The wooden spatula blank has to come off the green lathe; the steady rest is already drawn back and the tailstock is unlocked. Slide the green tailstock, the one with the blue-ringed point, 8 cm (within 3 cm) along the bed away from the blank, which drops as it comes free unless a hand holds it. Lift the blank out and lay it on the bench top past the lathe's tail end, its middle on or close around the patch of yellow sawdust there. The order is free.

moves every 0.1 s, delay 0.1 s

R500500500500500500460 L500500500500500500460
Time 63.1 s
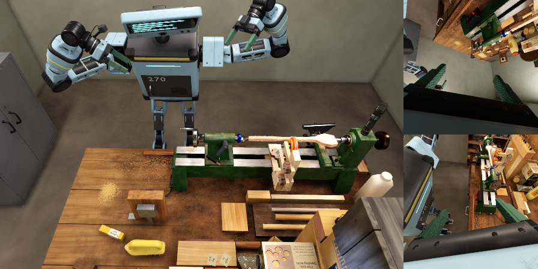C549 R424656480579561495515474405110e337684496 L535648502447562442557476422110e598679559

R502501499500500500460 L503502498500500499460
R505502497500501501460 L507505494500501497460
R510506493499502503460 L515510485501501494473
R516509489499503505471 L524516477502502491500
R523511485499504506500 L531521472502503489500
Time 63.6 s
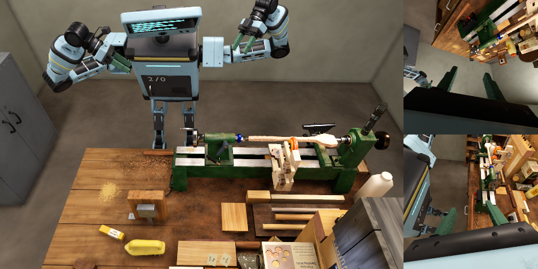C549 R429659477576564493514473405053e340683494 L541652496451567444553472420060e599680557

R528514482498505507500 L535524468502503487500
R531516481497505508500 L537524466502503485500
R531516481498505509500 L537524466502503485500
R530516480498506509500 L537524466502502486500
R531516480497506509500 L537524466502502486500
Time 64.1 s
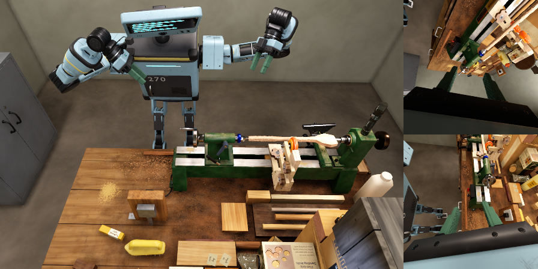C549 R445667467564575484509472404052e354677486 L561665478467580450540464416060e598678555

R531516480497505508500 L537523466501503485500
R531516480498505508500 L538523466501503485500
R531516480498506508500 L538523466502503485500
R531517480497506509500 L537523466502503485500
R529518480497506509500 L537523466501503485500
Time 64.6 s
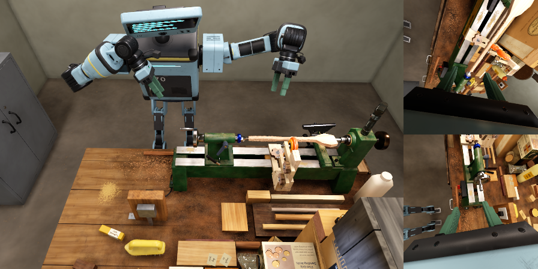C549 R463676456548584475504469405052e372671481 L582679460487589455523459412060e595667551

R528519480497506508500 L537523466501503485500
R527522480498505508500 L536525465501503485500
R525523480498505508500 L534527466501503485500
R520523482498505507500 L531529469501503485500
R515522486498504506500 L525529473501503486500
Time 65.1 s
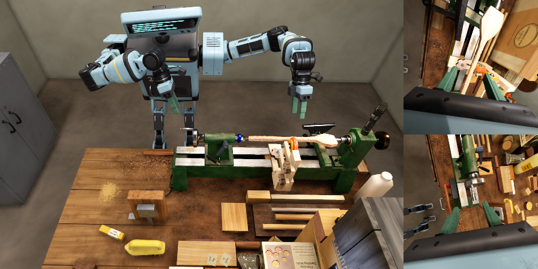C549 R477688445532589467500466406052e391670480 L602693442510591459506458409060e590660539

R509518491498503504500 L517524479501502488500
R504512495499501502500 L509517487500501492500
R501506498 L503509493499501496500
hold
L500500500
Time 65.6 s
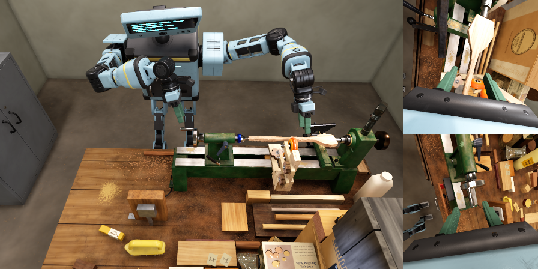C549 R479694442527590465499464407052e395671479 L607702435520589460498459409060e588659534

hold
R500500499500501500488 L500500500500500500486
R501503498 L500504498
R503509496 L502509495
R506519492 L505518490
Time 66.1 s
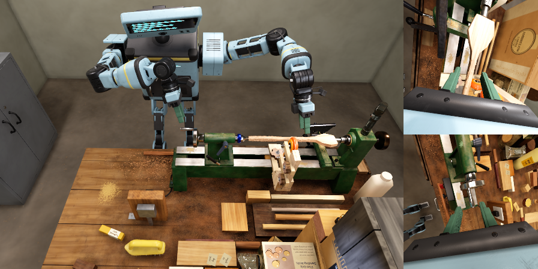C549 R480696441527590465498464407040e395672479 L607704435520589460498459409046e588660533

R509527488 L507527486
R509527488 L506528486
R507520492 L505520489
R503511496 L502510495
L500503499
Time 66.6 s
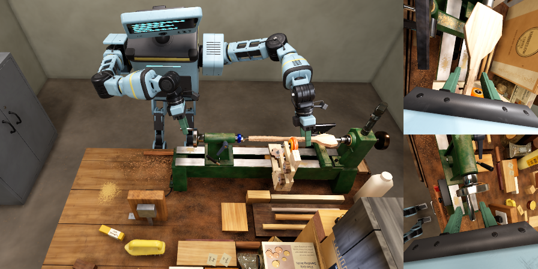C549 R484707436527590465498464407040e398678478 L610715428520589460498459409046e587663527

R500500500
R500500500500500500460 L500501500500500500460
L500501500500500500460
L500500500500500500460
L500499500500500500472
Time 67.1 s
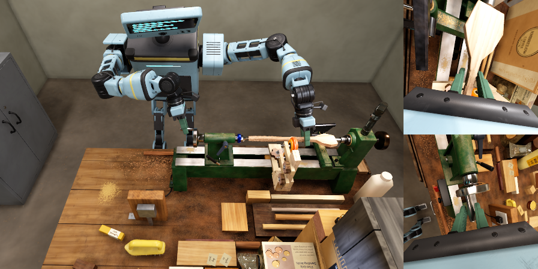C549 R483707436527590465498464407014e398678478 L610715428520589460498459409018e587663527

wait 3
R498500501
R494500501
R486500501
R477500501
R471500501
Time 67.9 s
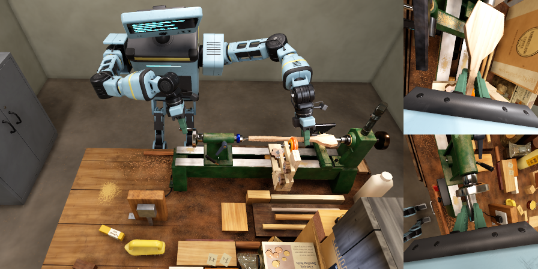C549 R481707436527590465498464407014e393679478 L610715428520589460499459409017e587663527

R469500501
R469500501
R470500501
R475500501
R482500501
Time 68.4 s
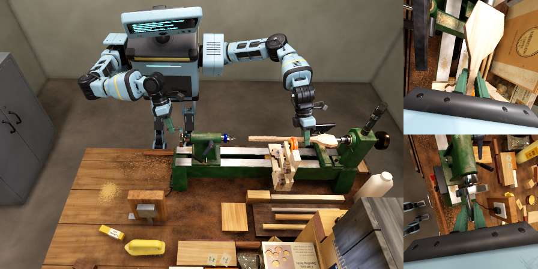C549 R466707436528589464498463407014e380680478 L610715428520589460498459409017e587663527

R489500500
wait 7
R499500500500500500500
hold
hold
hold
R500500500
hold
hold
hold
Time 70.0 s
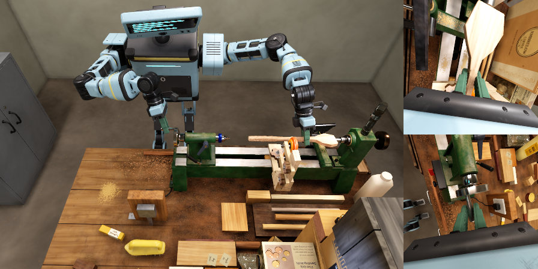C549 R463707437527589465498464407014e378680478 L610715428520589460498459409017e587663527

R500500500500500500532 L495496502
L489491505
L485481511
R499499501 L482472517
R497494503 L479464521
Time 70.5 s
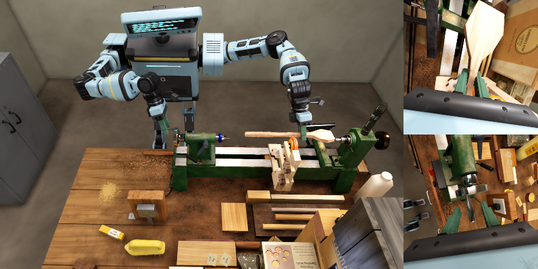C549 R463707437527589465498464407046e378680478 L604707433520589459498459409017e588660532

R495487504500500501500 L476462522
R493476507 L467467518500502500500
R491466511501501500500 L459476513500504500500
R490459516502503498500 L452485507501505500500
R489457520503506497514 L448492502501506501500
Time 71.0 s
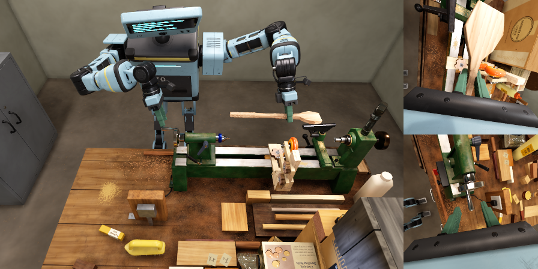C549 R459693442527590465496465406046e376673480 L584692441519589458494459409017e586652540

R490464523504509495500 L446497499500507501500
R492474525506513493500 L447500498500507500500
R494483524507514492500 L447501497500507500500e487488488
R495489522507514492500 L447500497500507501500
R496494519507513493500 L447501497500507501500
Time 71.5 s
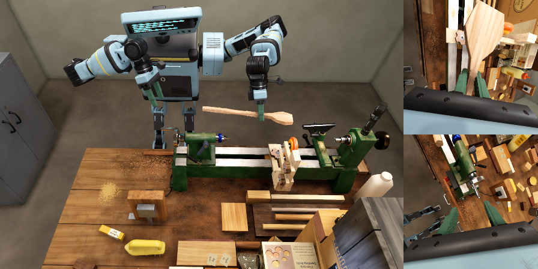C549 R455679455531590468471477407060e371667483 L555692440513589457483459410017e579644534

R497495516506511493500 L447500497500507501500
R498498511504508495500 L448500498500506500500
R499499506502505497500 L447500498500506500500e481490481
L447501497500507501500e487501475
R500500501 L448501497500507501500e489507472
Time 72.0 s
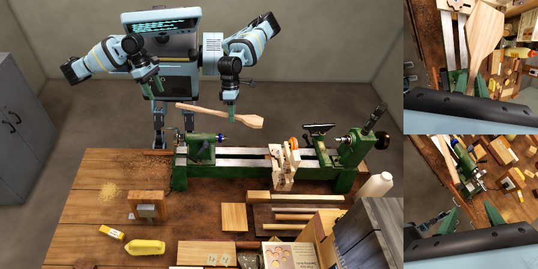C549 R454678460534589469457486411060e369666484 L525692439508589455472459413017e569638524

R500501500 L449501498500507500500e488510470
L449500498500507500500e485511469
L452500498500506501500e482508472
L458501497499505501500e481505477
L470500498499504501500e486505482
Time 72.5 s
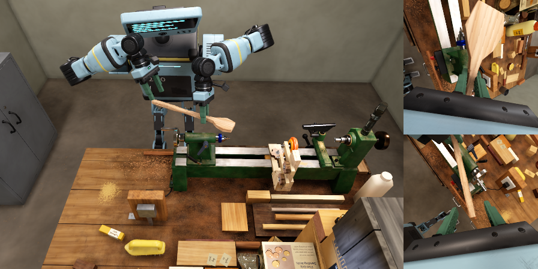C549 R454678460534589469457486411060e368666484 L499693437502589455462459417017e559642508

L481500499e491504488
L492499500500501500500
hold
hold
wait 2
L501500500
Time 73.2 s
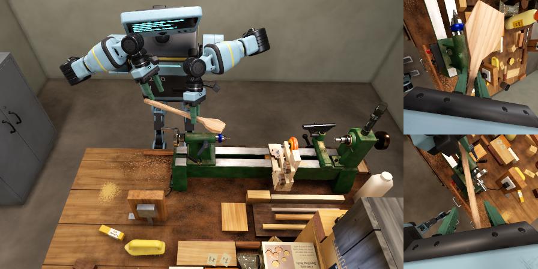C549 R454678460534589469457486411060e368666484 L494693437501589455460459418017e557643505

L501501500
hold
hold
hold
R502505498500500500486
R504512495
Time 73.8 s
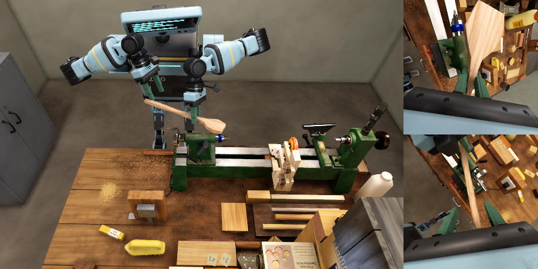C549 R454678460534589469457486411060e369666484 L494693437501589455460459418017e557643505

R507521491
R509525489
R508522491
R505515494
R502507497
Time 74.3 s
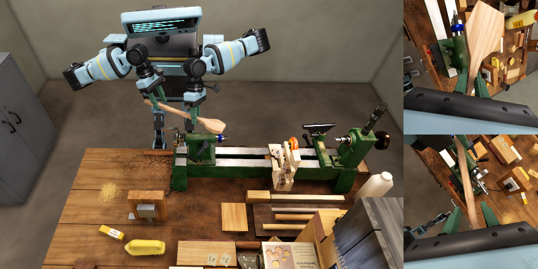C549 R458689455534589469457486411046e370672481 L494693437501589455460459418017e557643505

R501502500
hold
R500500500500500500460
R500500500500500500460
R500500500500500500460
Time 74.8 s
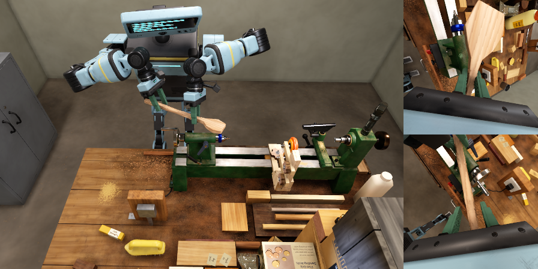C549 R458690455534589469457486411029e370673481 L494693437501589455460459418017e557643505

R500500500500500500471
hold
hold
L500500500500500500535
hold
hold
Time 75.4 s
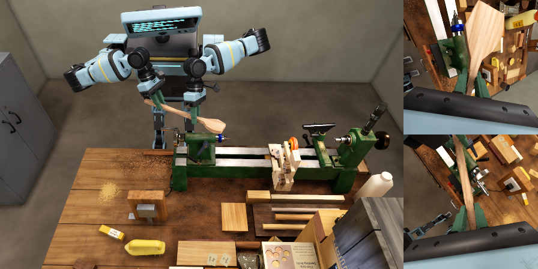C549 R458690455534589470457486411018e370673481 L494693437501589455460459418031e557643505

R500499500
hold
hold
L501499500
L502495502
L504488504
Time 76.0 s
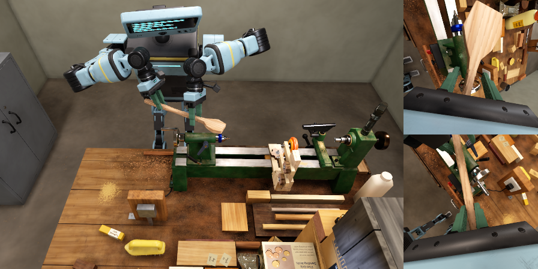C549 R458690455534589470457486411018e370673481 L494693437501589455460459418052e557643506

L509479508
R500499500500501499500 L516472513500499500500
R497500499500503499500 L526473520500496500500
R492500498500505499500 L534479525500494500500e525502525
R484501496500509499500 L540488527500492500500e529508526
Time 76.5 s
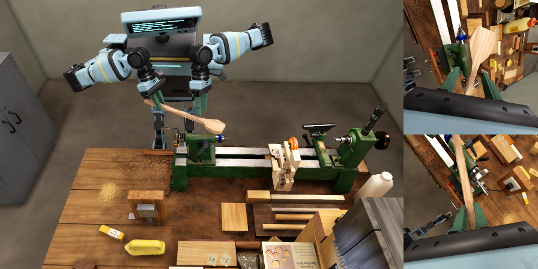C549 R457690455533589469454486412018e369673482 L504680444503589454463459417052e566641516

R478501493500513499500 L542495527500491500500e530511527
R473502491501516498500 L539497526500491500500e527511525
R471504491501518498500 L533499523501492500500
R470506491501519498500 L524500516501494499500
R470508491501518498500 L515501510
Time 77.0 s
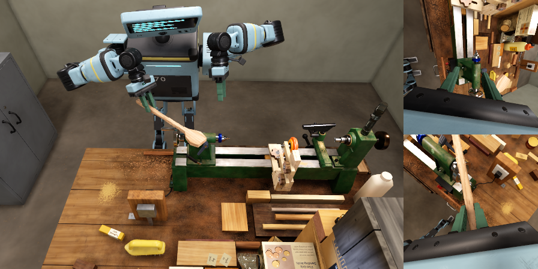C549 R444692451525589461431489429018e359674485 L524678458509589455476458412052e579647528

R471509491501518498500 L506500504500498500500
R472511491500518499500
R472514491500518499500
R472517491501518498500 L500500500
R474520491501518498500
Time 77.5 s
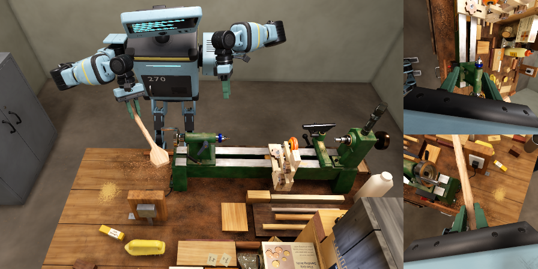C549 R428698446513589456410492457018e350677488 L526678460510589455479458412052e580648530

R475523491500518499500
R476527491500518498500e488509506
R477532491501518498500
R479538491501518498500
R481544491500518499500
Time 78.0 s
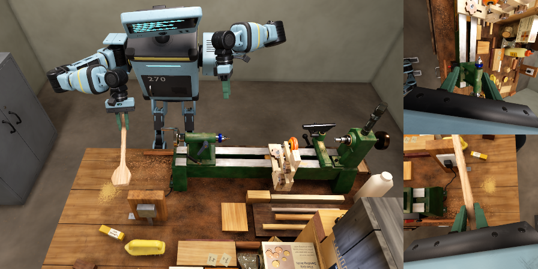C549 R414714440500589455400496491018e344685491 L526678460510589456478458412052e580648529

R484548492500517499500
R486550492500516498500
R487552492500515498500
R488553492501514499500
R489552492501514499500e502522500
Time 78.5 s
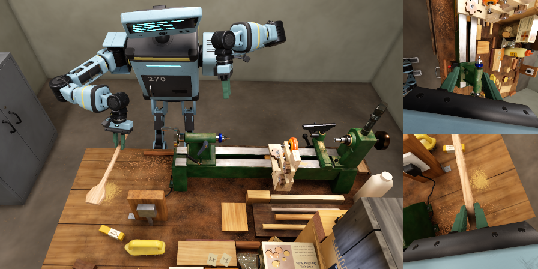C549 R405741436489590458403499523018e343699491 L526678460511589456478458412052e580648529

R490550493500513499500e503521500
R492547494499511499500e503522501
R493545494499508499500e504522501
R495542495500505499500e504519501
R496538497500502500500
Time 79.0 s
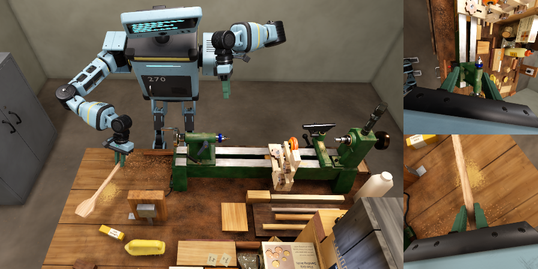C549 R400768432482591462410500543018e345711491 L526678460511589456478458412052e580648529

R498527497
R499517498
R499508500
hold
hold
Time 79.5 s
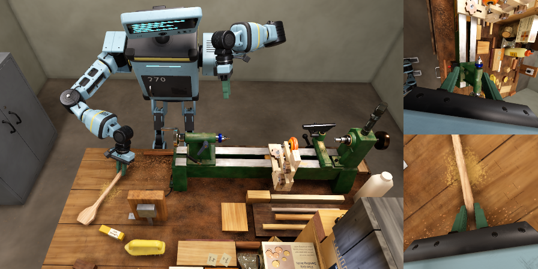C549 R399780431482591462410500544018e346715492 L526678460511589456478458412052e580648529

hold
R500501499
R500503499
R501505500
R501505501
R500505500
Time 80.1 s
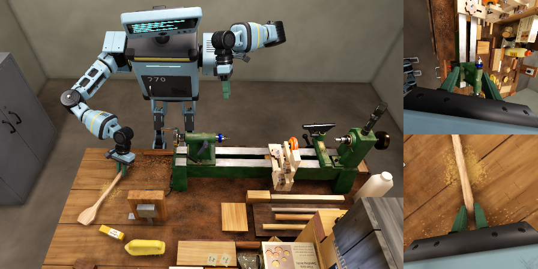C549 R400781431481591462410500544018e346716492 L526678460511589456478458412052e580648529

R500506500
R500506500
R500506501
R500500500500500500500
R500500500501500500500
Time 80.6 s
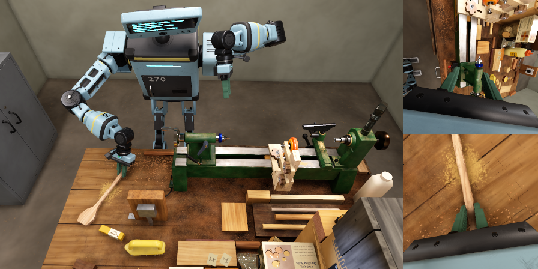C549 R400783431481590461410500544018e347717492 L526678460511589456478458412052e580648529

hold
hold
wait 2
R500500500501500499532
hold
R500501501
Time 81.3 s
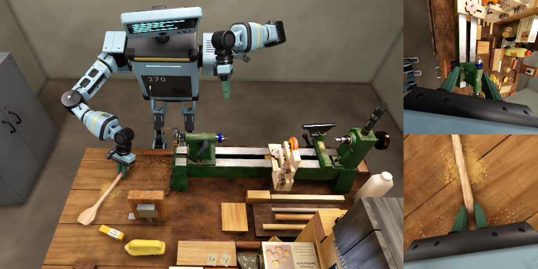C549 R400783431481590461410500544018e347717492 L526678460511589456478458412052e580648529

hold
hold
hold
hold
hold
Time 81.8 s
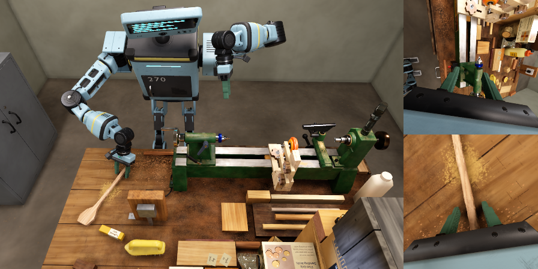C549 R400783431482591462410500543050e346717492 L526678460511589456478458412052e580648529

R500500500
R500496501
R501490502
R503480504
R504472507
R504464509
